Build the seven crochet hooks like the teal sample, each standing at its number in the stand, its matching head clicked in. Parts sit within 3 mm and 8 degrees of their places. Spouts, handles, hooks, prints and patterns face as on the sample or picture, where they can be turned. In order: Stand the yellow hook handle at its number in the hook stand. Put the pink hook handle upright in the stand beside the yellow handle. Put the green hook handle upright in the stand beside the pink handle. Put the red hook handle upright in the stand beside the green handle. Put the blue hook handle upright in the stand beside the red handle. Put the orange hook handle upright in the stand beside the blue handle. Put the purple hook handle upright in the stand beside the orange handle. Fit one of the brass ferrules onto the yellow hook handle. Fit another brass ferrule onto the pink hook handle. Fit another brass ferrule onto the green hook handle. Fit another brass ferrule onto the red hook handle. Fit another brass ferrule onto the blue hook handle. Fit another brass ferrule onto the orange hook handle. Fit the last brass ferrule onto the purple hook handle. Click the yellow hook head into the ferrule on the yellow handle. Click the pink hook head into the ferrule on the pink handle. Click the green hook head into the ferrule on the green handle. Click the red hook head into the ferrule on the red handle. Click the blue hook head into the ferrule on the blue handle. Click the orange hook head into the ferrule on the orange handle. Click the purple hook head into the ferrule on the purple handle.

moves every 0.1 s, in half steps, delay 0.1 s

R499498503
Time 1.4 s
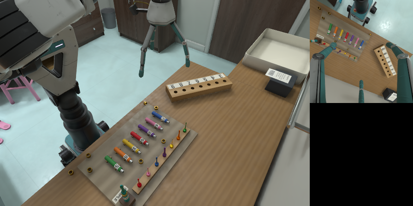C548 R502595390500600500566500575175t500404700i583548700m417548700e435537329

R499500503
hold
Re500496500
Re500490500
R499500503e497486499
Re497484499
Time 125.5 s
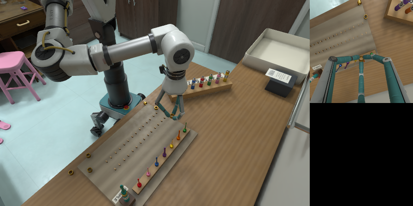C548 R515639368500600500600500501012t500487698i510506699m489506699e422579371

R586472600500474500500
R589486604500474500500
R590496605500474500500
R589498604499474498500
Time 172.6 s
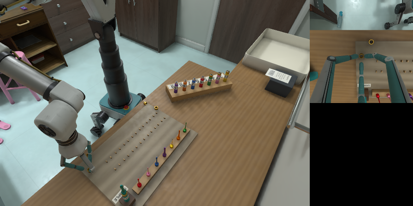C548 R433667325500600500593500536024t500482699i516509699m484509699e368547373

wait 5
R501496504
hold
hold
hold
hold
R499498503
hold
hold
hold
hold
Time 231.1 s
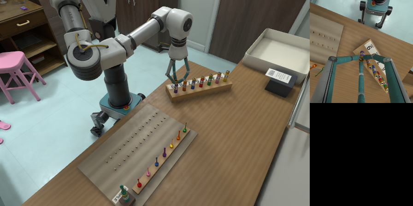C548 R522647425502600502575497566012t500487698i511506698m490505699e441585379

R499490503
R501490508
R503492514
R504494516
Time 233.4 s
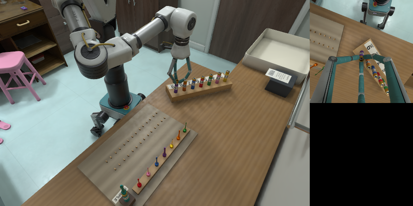C548 R523648426499600498575502566012t500487698i511506698m490506699e446585381

R499508503m524485488
R499508503
hold
hold
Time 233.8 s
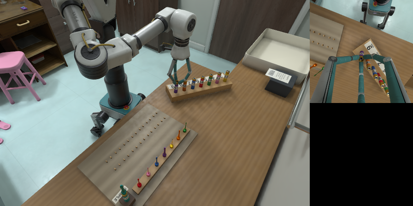C548 R523649426499600498575503566012t500487698i511506698m490505698e446586381

hold
hold
R499504503t500519493i475485488m526485487
R499508503t500520493i474485488m527485487
R499512503i473485487
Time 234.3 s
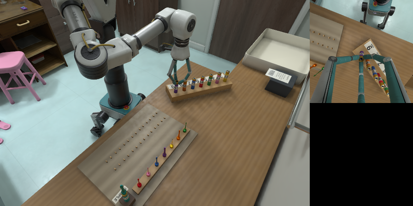C548 R523650426499600498575503566011t500487698i511506698m490505698e446586381

R499516503
R499516503
R499514503
hold
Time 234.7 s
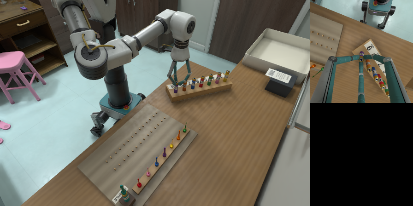C548 R523651426499600498575502566011t500487698i510506698m490505698e446587381

hold
Ri474484488
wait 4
R497502503t500518493i477485489m525486488
R497498503500506500500t500517494i478486490m524487489
R499498503500540500500t500516495i480486491m523488490
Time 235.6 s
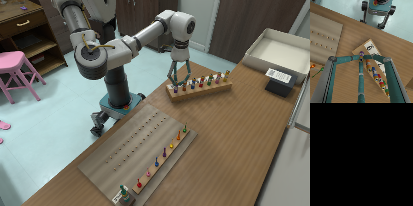C548 R523652426499600498575502566011t500487698i510506698m490505698e446587381

R499498503500580500500i480487491m522488490
R499500503498610501500t500515495i480488491m521488491
R498500501498618501500m519488491
R500500500500588500500t500515495i480490492
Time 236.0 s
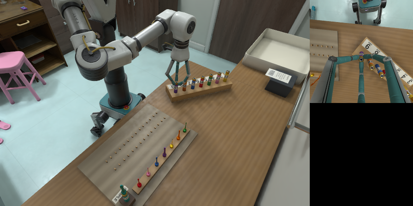C548 R523651426498600498593502537012t500487698i512505698m490506698e445589382

R500500500500550500500
Rm519488492
hold
hold
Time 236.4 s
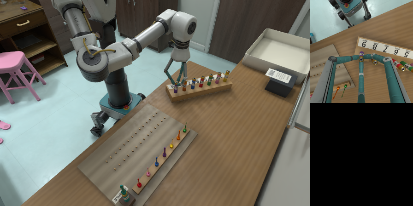C548 R523651425497600499600503500012t500487698i511506699m490505698e445592384

hold
Rt500507498i490495497m509494497
R499498503t500499500i500500501m501500500
Ri501500500m499500500
Rt500499500i501501500m499501500
Rt500499500i501501499m498501500
hold
Rt500499500
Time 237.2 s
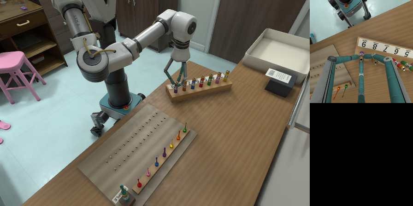C548 R523651425497600499600503500017t500484699i514507699m487507699e445592384

Ri501501500m498501500
Rt500499500i502501500m498502500
Rt500499501i502502501m498502500
Rt500499501
hold
Rt500499500m499500500
hold
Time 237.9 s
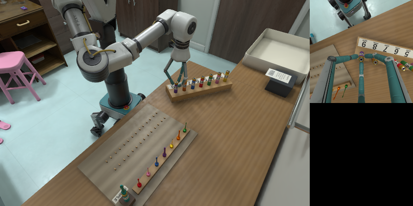C548 R523651425497600499600503499024t500482699i516509700m484509699e445592384

hold
R499486503e501482491
R500474500e501468485
R498460488500498500500e497452475
R495456468500494500500e487452471
R488464434500488500500e466456466
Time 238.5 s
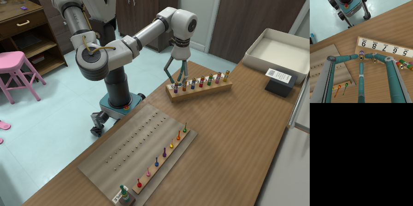C548 R523648425497600499600503500024t500481699i516509700m484509699e446588382

R486478403502484499500
R482494381502482499500
R481504373501482497500
R480512371499482498500
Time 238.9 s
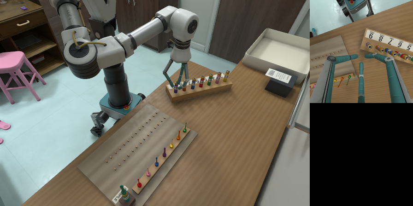C548 R522644411498600500600502507024t500481699i516509700m484509699e439581376

R478514372499482498500
R480512371499482498500
R480512371499482498500
R481512373499482498500
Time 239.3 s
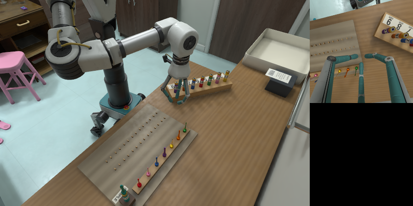C548 R519647389499600500598501518024t500481699i516509700m484509699e429578372

R481512373500482500500
R482512375499482498500
R481510379499482498500
R483510395499484498500
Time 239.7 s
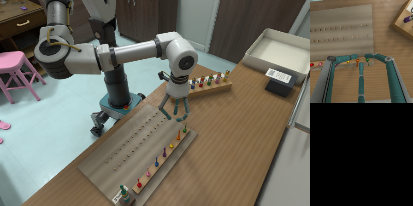C548 R516649368499600501596501528024t500481699i516509700m484509699e425576370

R485506414497488499500
R491504440497492499500
R494502462497494499500
R496498482
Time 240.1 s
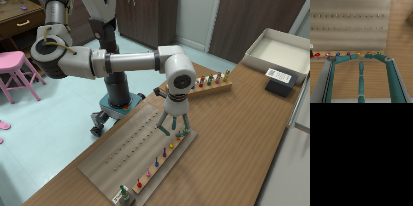C548 R514651352500600501594500535024t500481699i516509700m484509699e423575370

hold
R498496501
hold
hold
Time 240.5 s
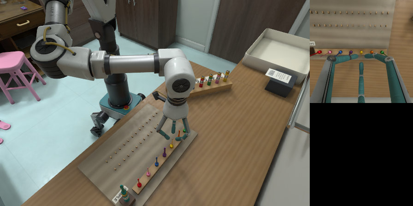C548 R514651349500600500593500537024t500481699i516509700m484509699e423575370

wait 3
R499512503
R499530503
R499554503
R499568503
R498574501
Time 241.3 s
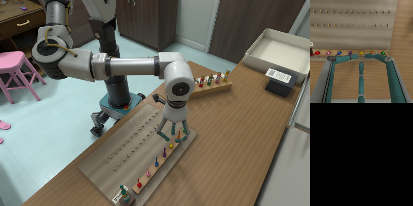C548 R514656349500600500593500537024t500481699i516509700m484509699e424576370

R499570503
R499554503
R499536503
hold
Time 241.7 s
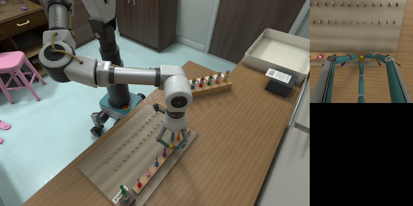C548 R514668349500600500593500537024t500481699i516509700m484509699e425581372

hold
hold
hold
Rt500505500i495497500m504498500
hold
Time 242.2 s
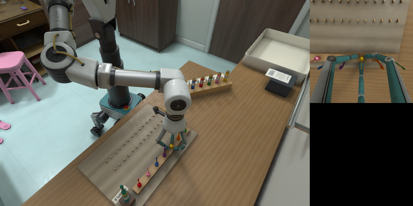C548 R514670349500600500593500537024t500481699i516509700m484509699e425582373

R499498503t500505500m504498500
Rt500505500i495497500m504498500
Rt500505500m504498500
Rt500501500i499499500m500499500
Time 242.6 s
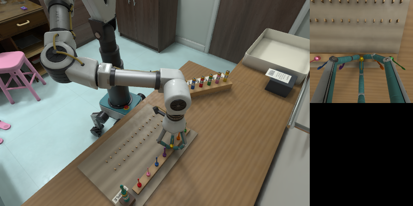C548 R514670349500600500593500537013t500487700i512507700m488507699e425582373

Rt500505498i492496497m507496497
Rt500510495i486492493m513492494
Rt500514494i482489491m517490492
Ri483490492
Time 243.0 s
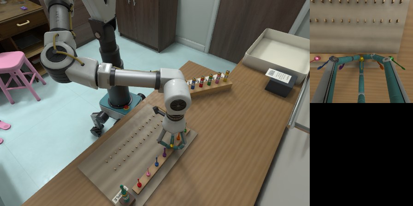C548 R514670349500600500593500537011t500489699i511506699m489506699e425582373

Ri483490493
Rt500512496
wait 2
R499486503
R499472503
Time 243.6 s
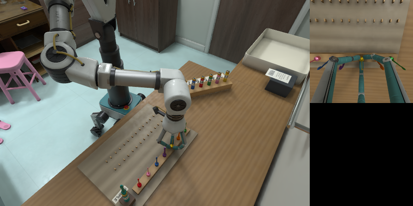C548 R514670349500600500593500537010t500490699i510506699m490506699e425582373

R501450504500502500500
R503430508500506500500
R511406517500510500500
R520390531500512500500
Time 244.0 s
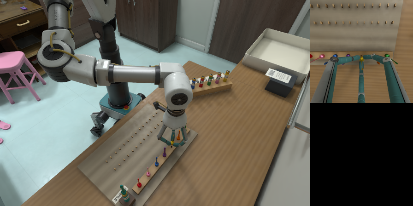C548 R514664349500600500593500536010t500490699i510506699m490506699e425580372

R534388551500514500500e523466494
R545396571501516502500
R558414587501516502500
R566432597501516502500
